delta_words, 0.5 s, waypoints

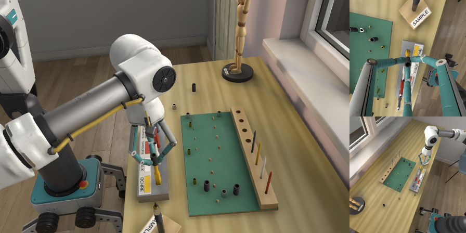R -96 536 462, 0 100 0, -96 0 28, 10, tips 0 -12 198, 11 6 199, -8 5 198. Base. Camera 1411, -5 65 76, 100 8 0

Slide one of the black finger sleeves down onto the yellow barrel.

R down 5 close 1t501517494i478486490m520489491
